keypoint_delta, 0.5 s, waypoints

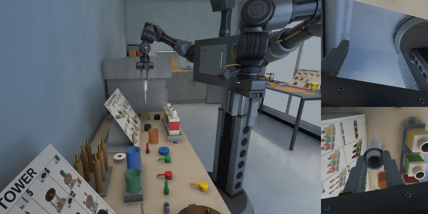R -107 165 1181, -2 100 0, 95 2 30, 26. L 253 187 509, 0 100 0, -13 0 99, 78. Base. Camera 486, 0 29 96, 100 1 0

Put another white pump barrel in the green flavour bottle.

R659475373508501502496500499 L500500500 B500500500
